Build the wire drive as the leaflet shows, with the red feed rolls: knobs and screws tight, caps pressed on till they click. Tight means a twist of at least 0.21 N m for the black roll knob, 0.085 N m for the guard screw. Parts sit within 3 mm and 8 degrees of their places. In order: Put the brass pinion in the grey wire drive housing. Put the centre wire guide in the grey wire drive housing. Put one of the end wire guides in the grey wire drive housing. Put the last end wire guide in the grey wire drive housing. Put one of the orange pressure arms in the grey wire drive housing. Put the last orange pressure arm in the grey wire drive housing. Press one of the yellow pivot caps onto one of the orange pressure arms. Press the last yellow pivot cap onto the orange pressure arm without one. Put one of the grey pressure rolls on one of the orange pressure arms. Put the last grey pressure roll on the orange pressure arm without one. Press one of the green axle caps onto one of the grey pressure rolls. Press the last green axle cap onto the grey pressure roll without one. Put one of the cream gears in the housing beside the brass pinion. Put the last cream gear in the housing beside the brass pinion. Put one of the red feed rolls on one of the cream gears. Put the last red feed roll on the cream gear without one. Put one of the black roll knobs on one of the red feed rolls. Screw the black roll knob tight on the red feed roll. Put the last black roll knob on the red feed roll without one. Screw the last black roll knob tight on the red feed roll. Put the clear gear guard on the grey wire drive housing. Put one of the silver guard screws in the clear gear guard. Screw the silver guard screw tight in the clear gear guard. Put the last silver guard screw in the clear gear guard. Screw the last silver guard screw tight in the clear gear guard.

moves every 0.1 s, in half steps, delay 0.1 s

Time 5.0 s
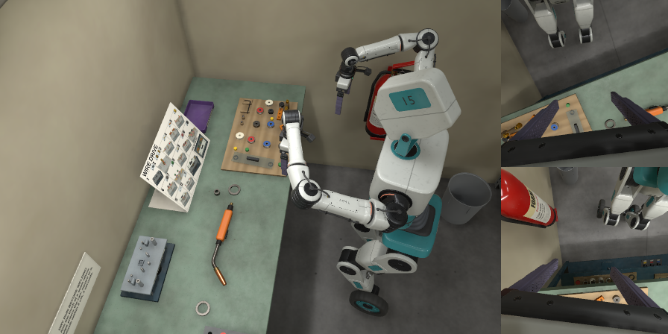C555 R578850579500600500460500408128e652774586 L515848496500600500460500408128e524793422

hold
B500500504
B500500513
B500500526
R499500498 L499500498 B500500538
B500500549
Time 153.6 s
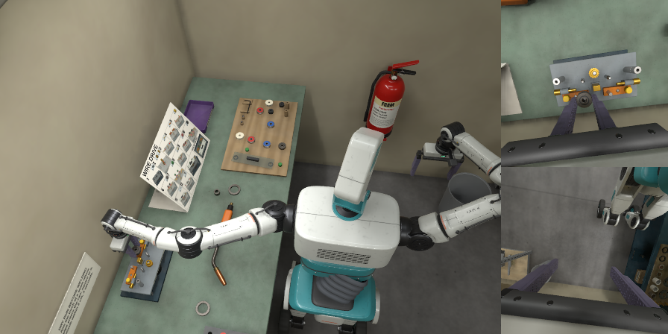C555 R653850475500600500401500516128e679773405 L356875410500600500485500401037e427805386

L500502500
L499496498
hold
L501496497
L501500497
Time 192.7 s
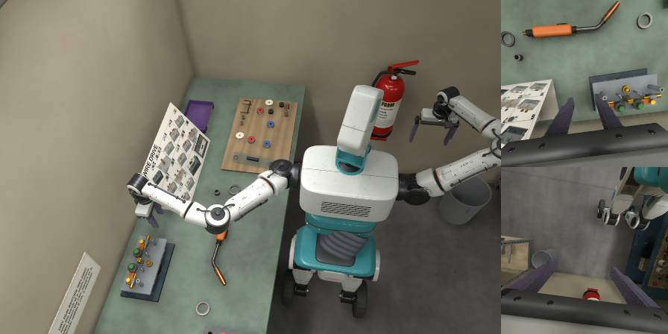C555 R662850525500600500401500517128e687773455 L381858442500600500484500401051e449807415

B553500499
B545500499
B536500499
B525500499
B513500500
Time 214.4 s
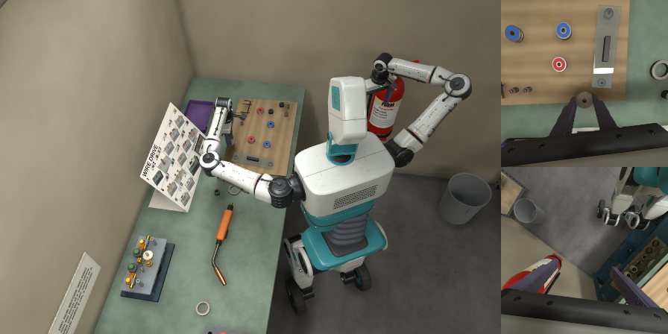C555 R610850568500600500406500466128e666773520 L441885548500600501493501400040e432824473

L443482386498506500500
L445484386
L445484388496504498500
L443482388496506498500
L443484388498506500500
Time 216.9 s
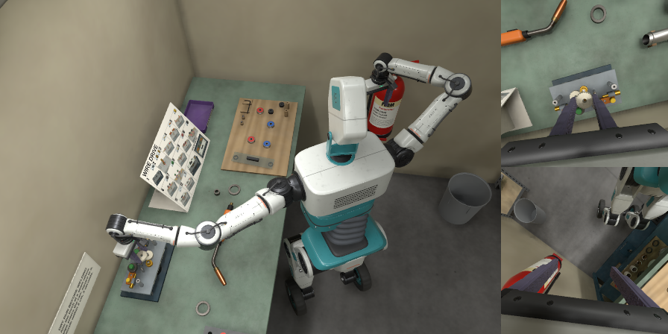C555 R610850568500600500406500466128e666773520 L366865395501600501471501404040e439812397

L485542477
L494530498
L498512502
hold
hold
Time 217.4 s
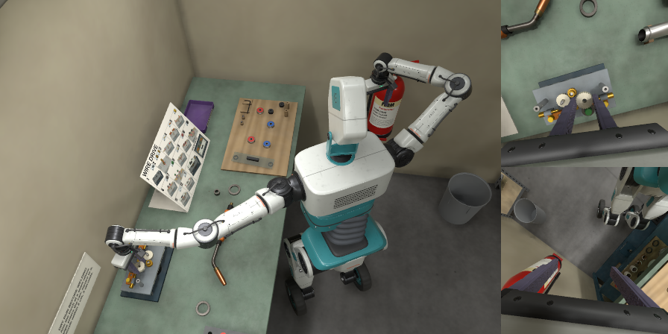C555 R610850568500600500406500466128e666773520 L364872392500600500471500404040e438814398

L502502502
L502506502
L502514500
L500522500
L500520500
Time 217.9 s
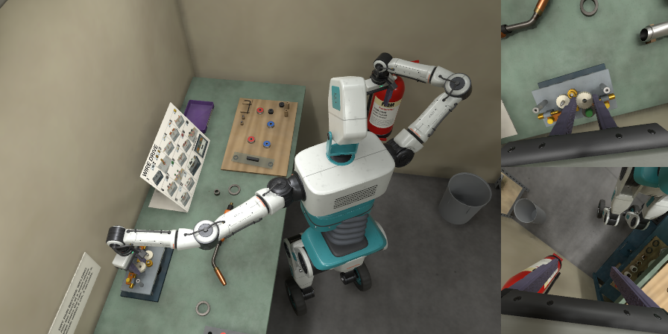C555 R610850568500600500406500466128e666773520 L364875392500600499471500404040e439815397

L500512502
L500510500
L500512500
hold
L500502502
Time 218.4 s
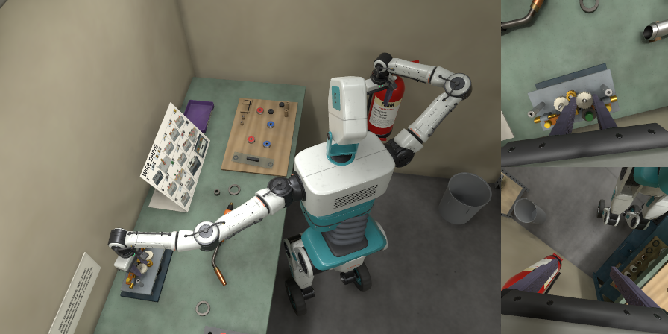C555 R610850568500600500406500466128e666773520 L364878392500600500471500404040e439816396

hold
hold
L500500500502500500514
L500500500502500500511
hold
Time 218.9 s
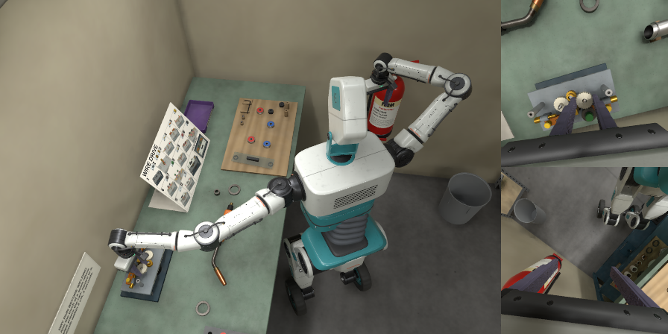C555 R610850568500600500406500466128e666773520 L364878392500600500471500404040e439816396

hold
hold
hold
L500486500
L500462502
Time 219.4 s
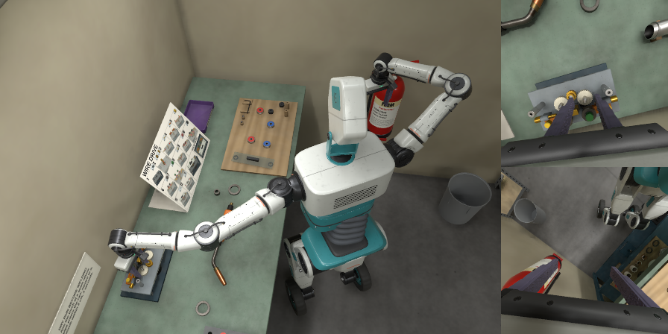C555 R610850568500600500406500466128e666773520 L364875392500600500471500404051e439815396

L509448517
L527448544
L542464569498496500500
L554490590500494500500e531512462
L563510602
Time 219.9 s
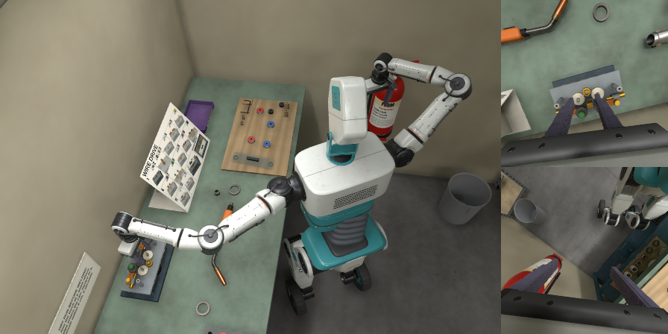C555 R610850568500600500406500466128e666774520 L373866407499600499473499404051e445814389

L565514607502496498500
L567514607502494498500
L567514609502494498500
L565514609502494496500
L565514609502496496500
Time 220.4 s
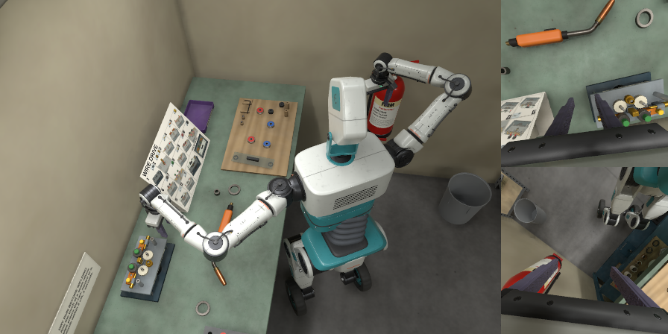C555 R610850568500600500406500466128e666774520 L390870436499600499478499402051e446816387

L565514609502496498500
L565512609502494498500e472508532
L565512609e465510544
L565514609502496498500e462506554
L565514609502494498500
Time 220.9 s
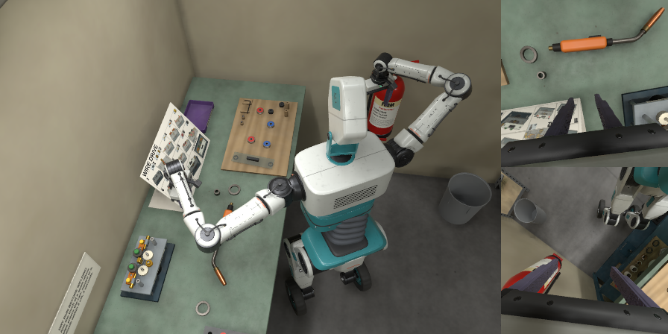C555 R610850568500600500406500466128e666773520 L408873466499600499482499402051e438817398

L565512607
L565512607502496500500
L563512606500494500500
L563512606500494498500
L563512606502496498500
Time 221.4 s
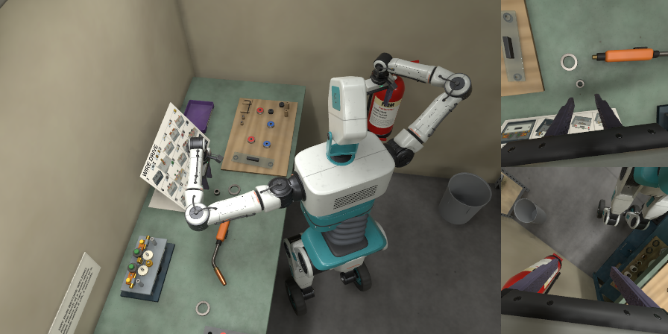C555 R610850568500600500406500466128e666773520 L426877496500600499487499401051e427819422

L563512604502496500500
L563512604502496500500e493508608
L565512607502496500500e501504608
L565512607502494500500
L563510606502494500500
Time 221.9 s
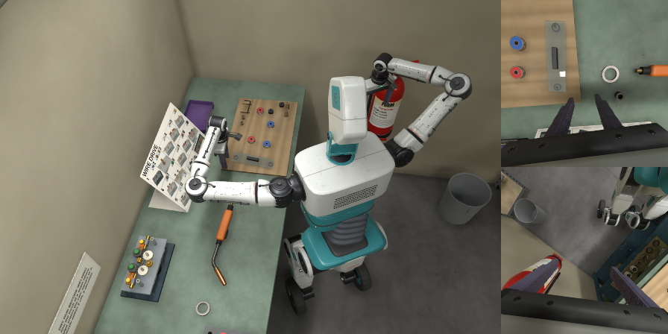C555 R610850568500600500406500466128e666773520 L446881529500600499493499400051e426821454

L563512604502496500500
L563514604502496500500
L563512606502496500500
L559512602502496500500e556496596
L556514594502496500500
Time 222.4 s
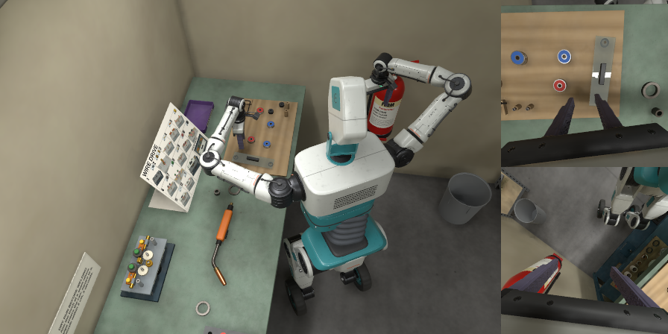C555 R610850568500600500406500466128e666774520 L462884555500600499496499400051e439823485

L541522573
L523536542504498500500
L507534518
L500516506502500500500
hold
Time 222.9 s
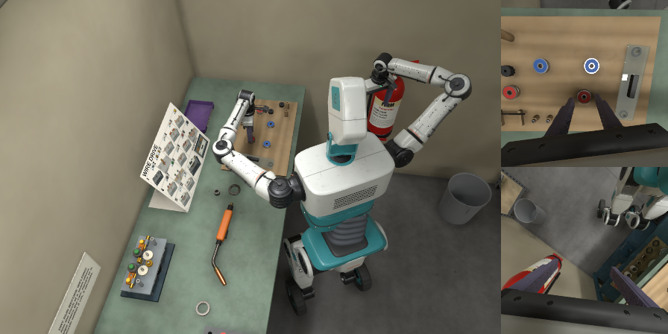C555 R610850568500600500406500466128e666774520 L469890566500600500498500400051e447825494

L500500500
hold
L500508500
L500522502
L500528502
L500526500
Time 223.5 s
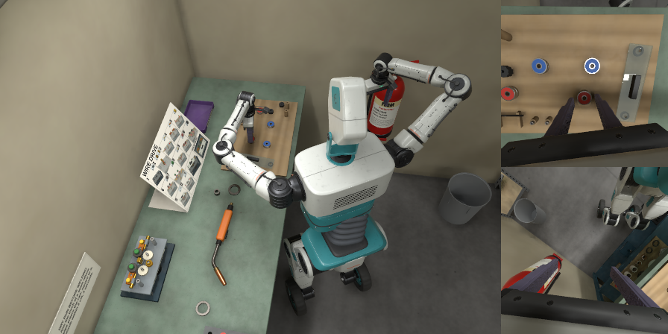C555 R610850568500600500406500466128e666774520 L469894567500600500498500400051e448827494

L500520500
hold
hold
hold
hold
L500500500500500500460
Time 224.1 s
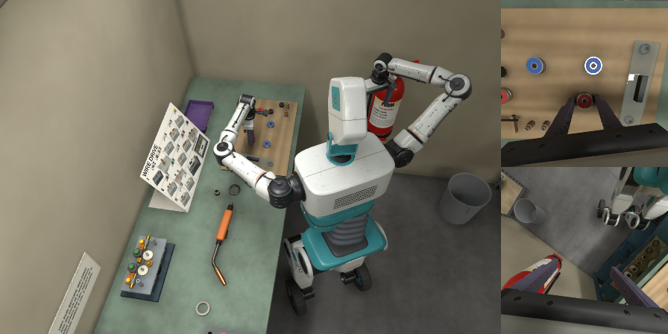C555 R610850568500600500406500466128e666774520 L469897567500600500498500400051e448829494

L500500500500500500460
L500500500500500500460
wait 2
L500500500500500500490
L500496498500500500490
L494476494500500500490
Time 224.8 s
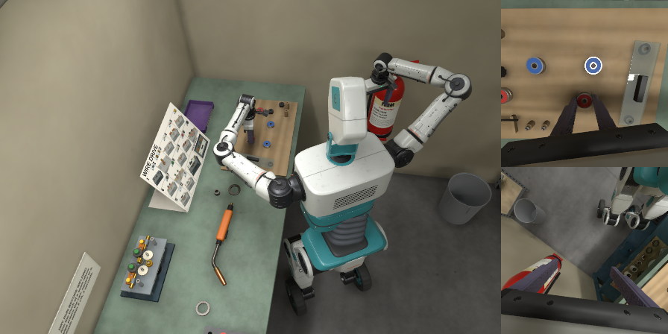C555 R610850568500600500406500466128e666774520 L469897566500600500498500400038e448828494

L487454483
L471454452
L451466423
L438474406e438488410
L433480397e442486400
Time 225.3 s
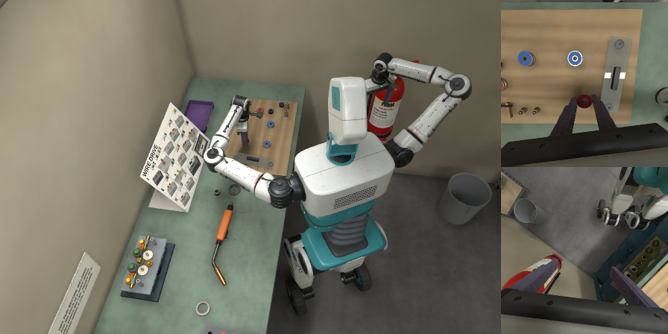C555 R610850568500600500406500466128e666773520 L459886551499600501498501400038e436825479

L433484395e451490395
L433484395e461492393
L431482393e469486388
L431482393
L433482395
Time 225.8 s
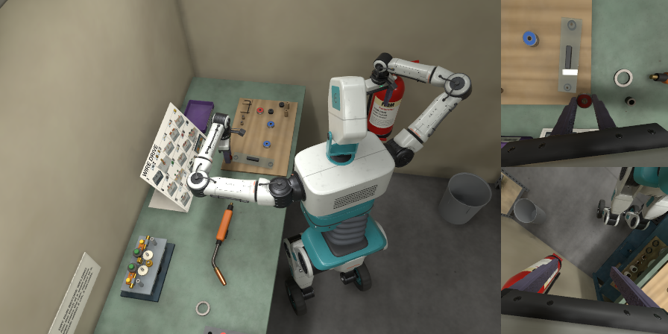C555 R610850568500600500406500466128e666774520 L440882522500600501498501400038e426821448

L433482395
L433484393
L433482395
L431482397
L433482395
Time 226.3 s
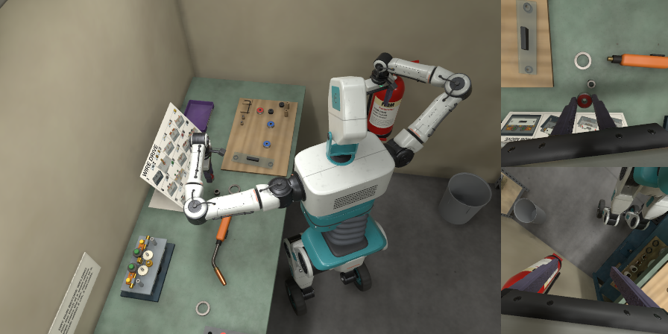C555 R610850568500600500406500466128e666773520 L421877493500600501498501400038e429818418

L433482395
L433482395
L433482397e532498436
L433482397e532502446
L433482397e529500456
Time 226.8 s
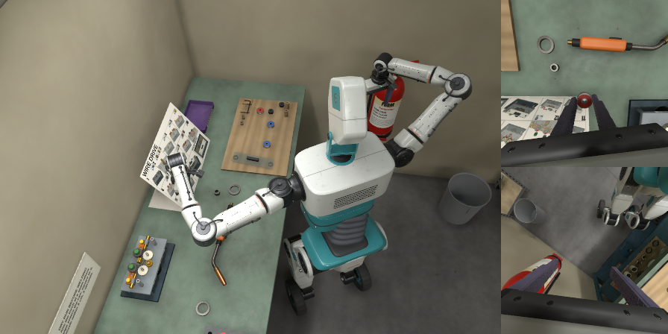C555 R610850568500600500406500466128e666773520 L402872463500600501498501400038e438817398

L433482397e524496466
L433482395e520498473
L433482395
L433482397
L433482397
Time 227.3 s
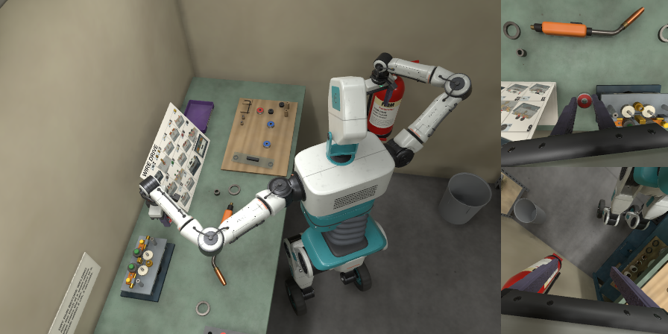C555 R610850568500600500406500466128e666773520 L383867434501600501498501400038e443816391

L433482397
L434486401
L443508418
L454528437
L472536464
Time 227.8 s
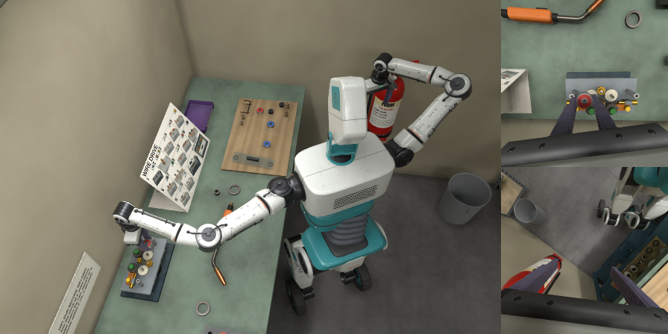C555 R610850568500600500406500466128e666773520 L367868408501600501498501400038e440815395

L491534489
L498520500
hold
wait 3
L500498502
hold
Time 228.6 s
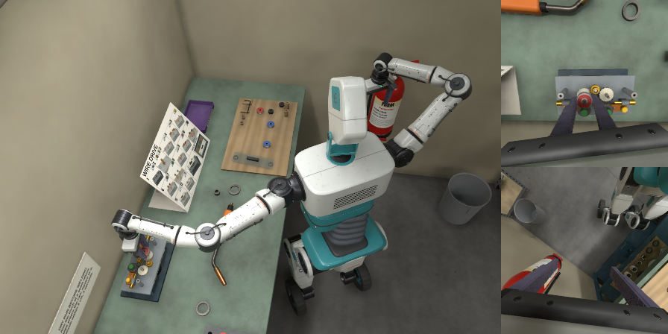C555 R610850568500600500406500466128e666773520 L366872408500600500498500400038e440815395

hold
hold
L502500502
L502502502
L502512500
L500520500
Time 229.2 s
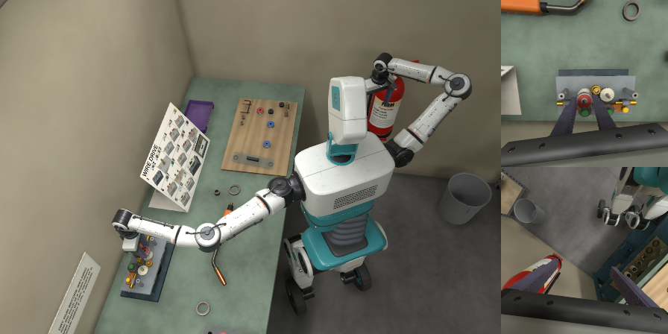C555 R610850568500600500406500466128e666773520 L367873408500600500498500400038e440815395

L500518500
L500512500
L500512500
L500514502
L500510502
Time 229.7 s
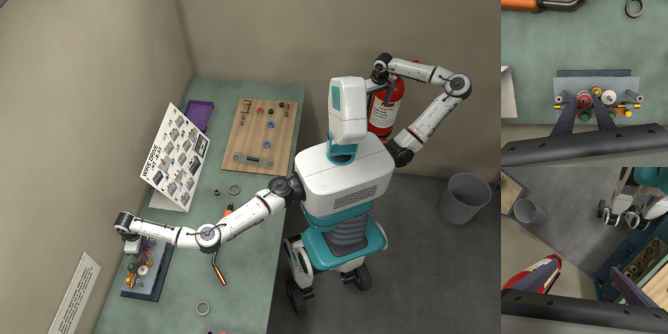C555 R610850568500600500406500466128e666773520 L367878408500600500498500400038e441816394

hold
hold
L500500500500500500514
L500500502500500500513
hold
hold
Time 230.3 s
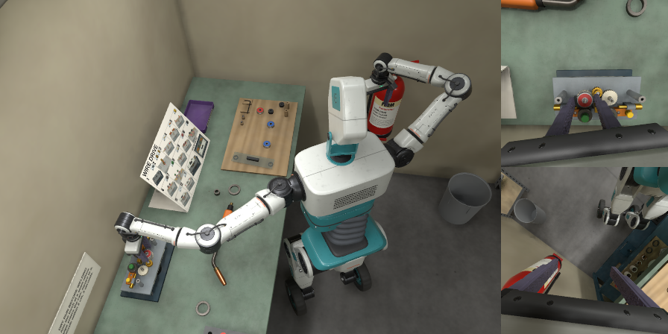C555 R610850568500600500406500466128e666773520 L367878408500600500498500400052e440816394

L500496498
L500480498
L504460498
L522448505
L546450509e524500468
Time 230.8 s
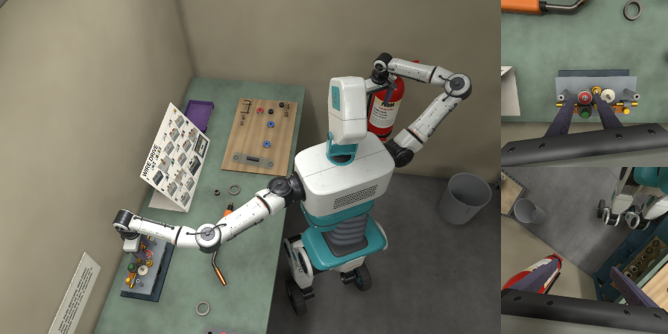C555 R610850568500600500406500466128e666773520 L369871409500600500498500400051e442815393

L569474513
L587502518e560496438
L597516518e568488438
L595516520
L575514517
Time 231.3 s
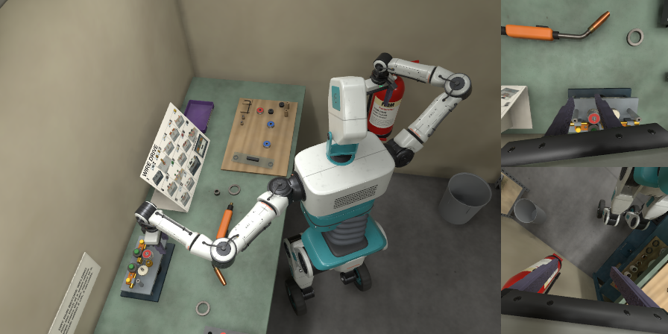C555 R610850568500600500406500466128e666773520 L394870414498600499498499400051e457814378

L549510511
L526506506
hold
hold
hold
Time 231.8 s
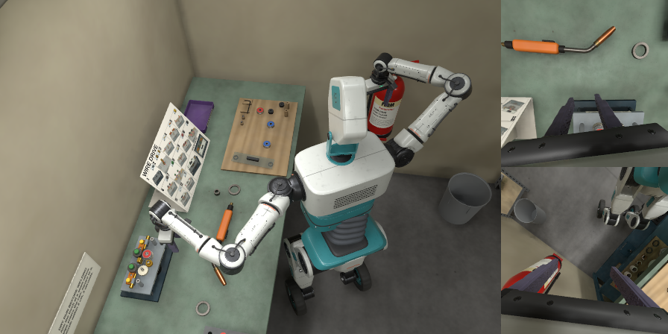C555 R610850568500600500406500466128e666773520 L398871415499600500498500400051e461814375

B500500499
B500500492
B500500479
R502500500 B500500465
L502500502 B500500453
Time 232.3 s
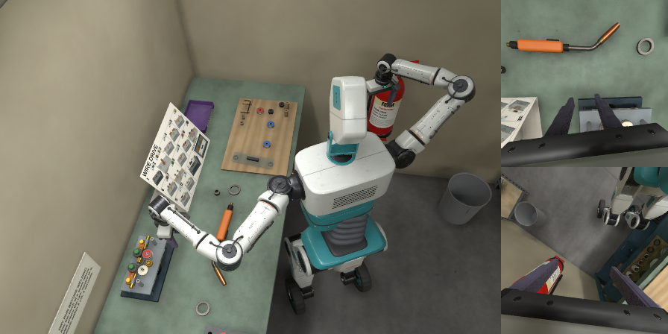C555 R619850564500600500404500473128e671773513 L396871428500600500490500400051e457814381

L500500502 B500500443
L500500502 B500500435
R502500498 L500500502 B500500430
B500500429
B500500432
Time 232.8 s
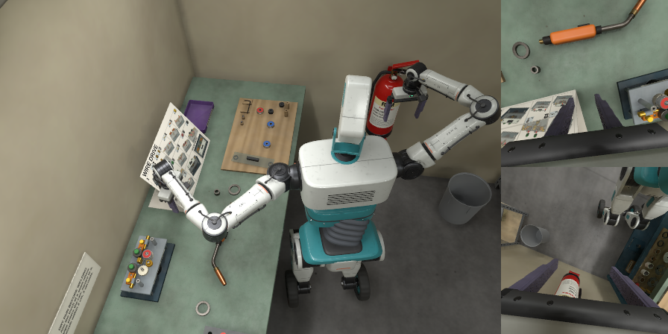C555 R644850548500600500400500496128e684774484 L396871468500600500467500406051e443814411

B500500437
B500500445
B500500456
R499500503 L499500498 B500500469
B500500483
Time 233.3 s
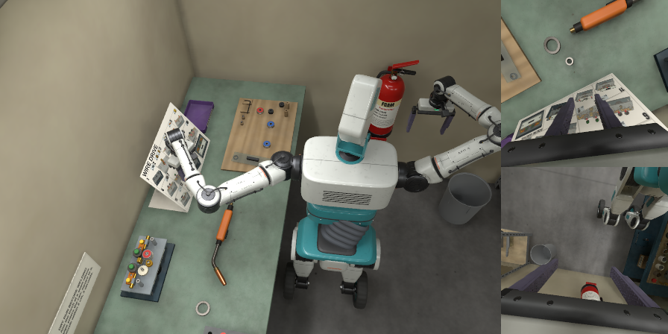C555 R662850530500600500401500516128e688774460 L403871500500600500450500414051e438814435

R498500501 L499500498
R498500501 L498500496
L499500498
hold
hold
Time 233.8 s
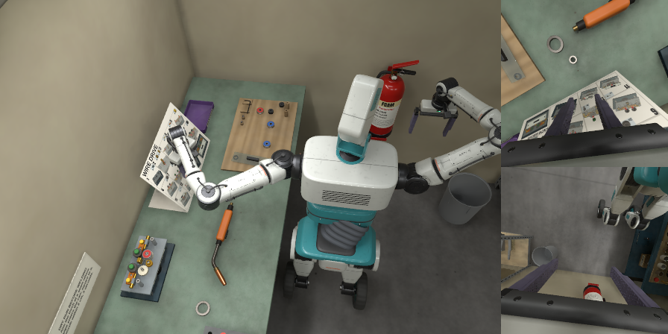C555 R662850530500600500401500517128e688773460 L403871501500600500449500414051e438814435

L515502522500498500500
L533506549
L551510578500496500500
L565512597500494500500
L571514605500494500500e472506580
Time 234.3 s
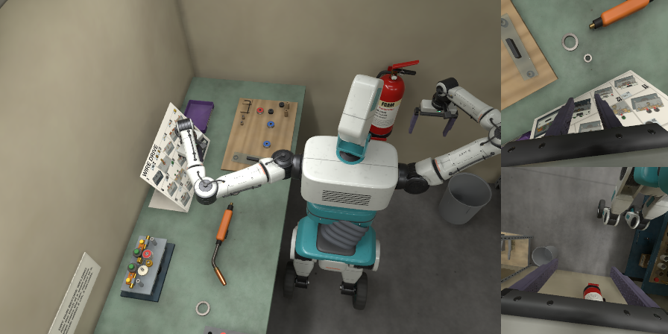C555 R662850530500600500401500517128e688773460 L416873520500600500452499412051e434814445

L572514607500494500500e475512586
L571514605502494499500
L571514605502494499500
L572514607500494500500
L572512607502492499500
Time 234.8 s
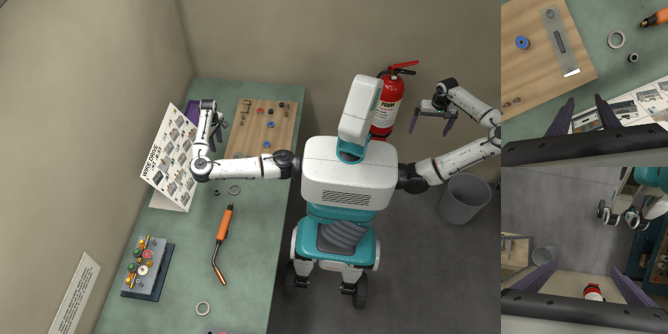C555 R662850530500600500401500517128e688773460 L434877547499600499457499410051e429816473

L572512607502492499500
L572514607502494499500
L572514607503494501500
L571512605503494501500
L569512606502494499500e552510606
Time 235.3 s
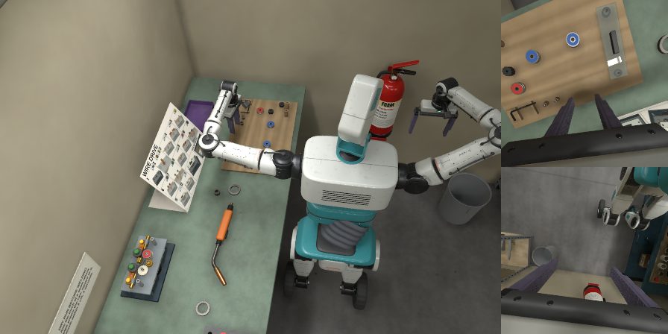C555 R662850530500600500401500517128e688773460 L454880577500600499464499407051e436821505

L570514608502494499500e562502605
L570514608503494501500
L569512606503494501500
L565512602503494501500
L555516591
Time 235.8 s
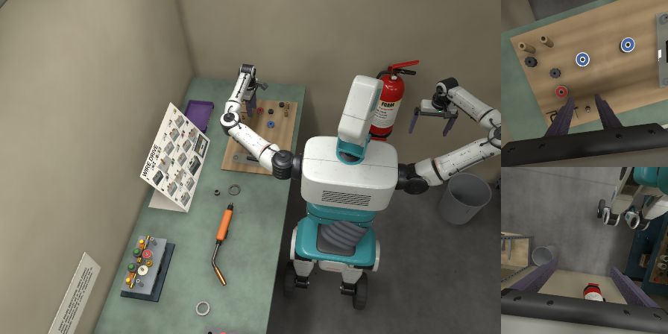C555 R662850530500600500401500517128e688774460 L474884606501600499470499405051e460822534

L537528562503498501500
L518536533
L503526514
L498510505503500501500
L498500501
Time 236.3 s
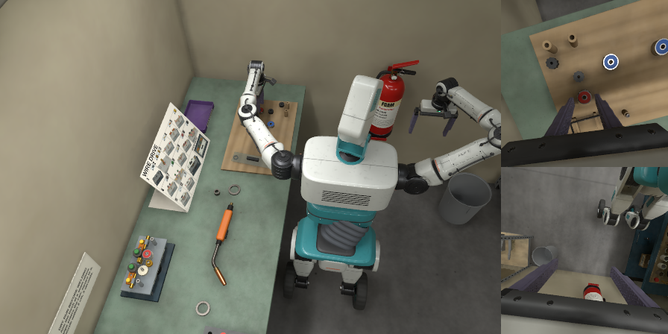C555 R662850530500600500401500517128e688774460 L480891615500600499471499404051e472824541

hold
L498502501
L500514500
L500524500
L500526500
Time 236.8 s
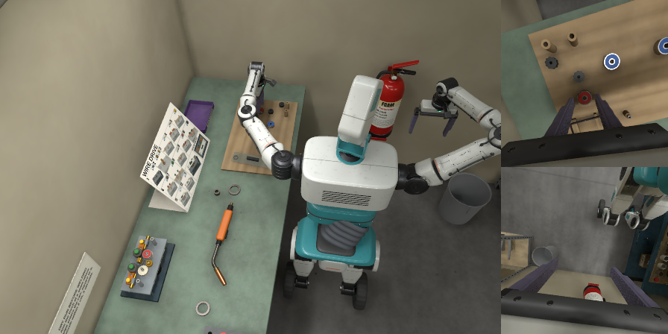C555 R662850530500600500401500517128e688774460 L480894615500600500471500404051e471826541

L500522500
L500514500
hold
hold
hold
hold
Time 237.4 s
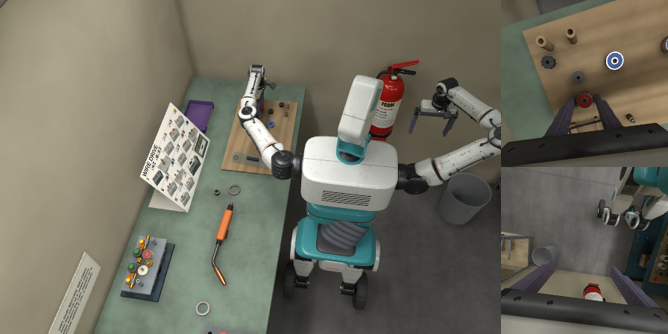C555 R662850530500600500401500517128e688774460 L480897615500600500471500404051e472827541

hold
L499500498
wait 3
L500500500500500500460
L500500500500500500460
L500500500500500500460
hold
L500500500500500500460
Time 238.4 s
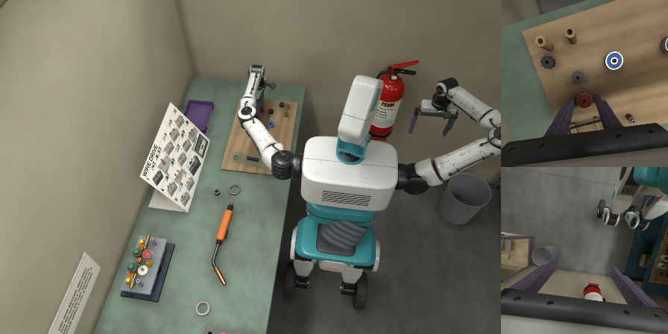C555 R662850530500600500401500517128e688774460 L480897615500600500471500404039e471827541

L500500500500500500490
L500488500500500500490
L500468500500500500490
L500456500
L500454500
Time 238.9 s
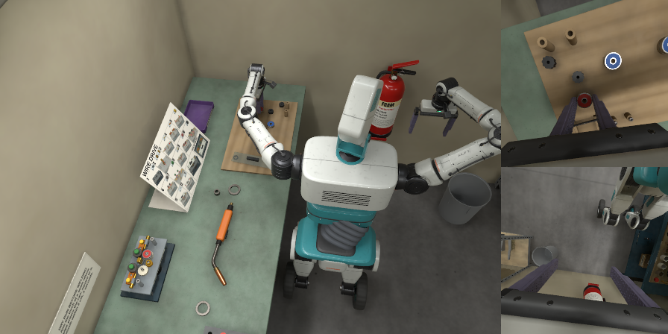C555 R662850530500600500401500517128e688774460 L480892615500600500471500404038e471825541

L500466500
hold
L500498500
hold
hold
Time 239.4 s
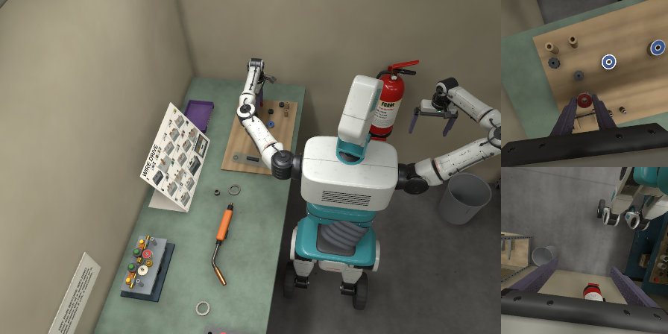C555 R662850530500600500401500517128e688774460 L479887615500600500471500404038e471823541

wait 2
B497500500
L500498500 B489500500
B476500500
B464500500
B454500500
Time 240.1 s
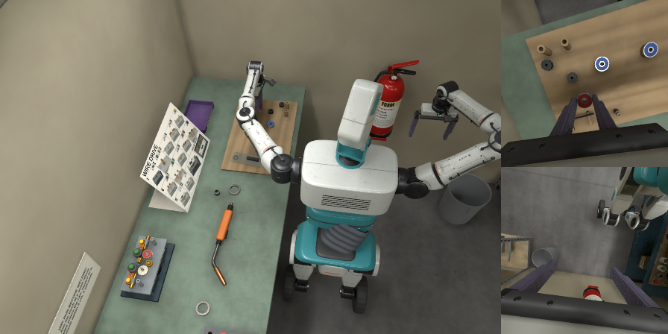C555 R661850521500600500401500517128e686774450 L478887606500600500471500404038e469823531

B447500500
B442500500
B439500500
B438500500
B441500500
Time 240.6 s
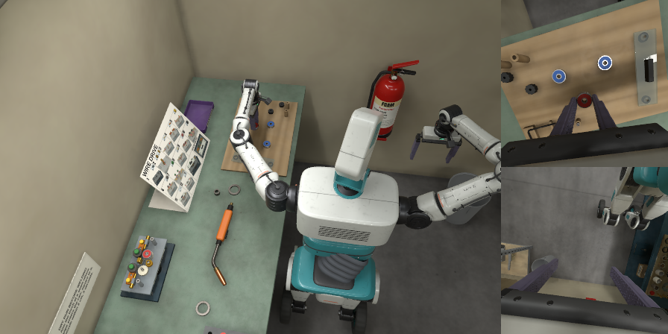C555 R655850488500600500401500517128e681774418 L472887573500600500471500404038e464823499

B446500499
B453500499
B462500500
B473500500
B484500500
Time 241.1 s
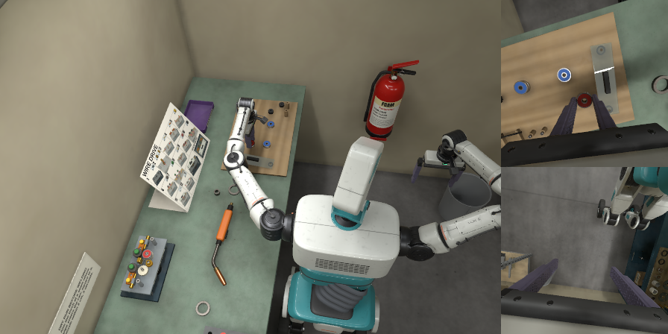C555 R651850464500600500401500517128e677774394 L469886549500600500471500404038e460823475

hold
hold
hold
hold
hold
